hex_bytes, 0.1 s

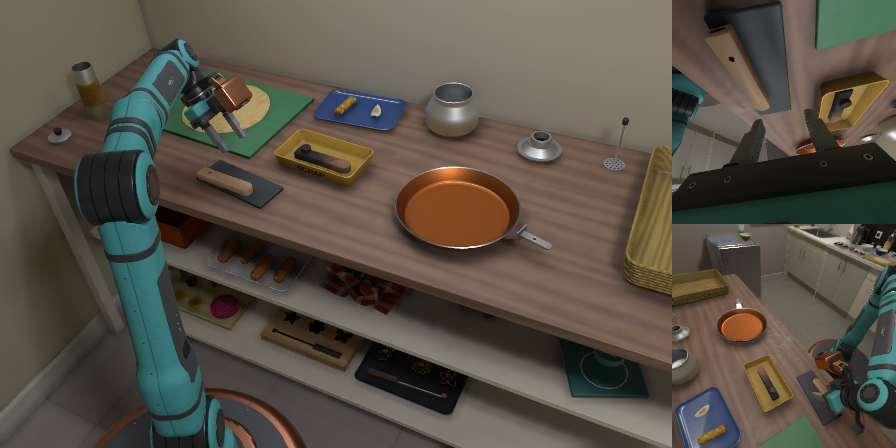R -321 921 1336, 47 83 -28, 52 -1 85, 56. Camera 1034, -5 67 74, 100 7 0

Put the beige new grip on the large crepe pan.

88476B7EB8008008007E4
